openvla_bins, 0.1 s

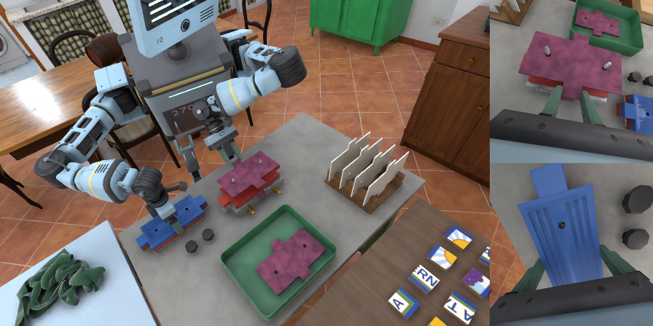R -249 194 919, 15 67 73, 60 52 -60, 100. L -36 -9 964, 49 85 18, -78 52 -34, 35. Base. Camera 810, -14 -66 -73

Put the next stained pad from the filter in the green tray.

128 128 128 127 128 128 254 127 121 118 128 128 128 58 128 128 128
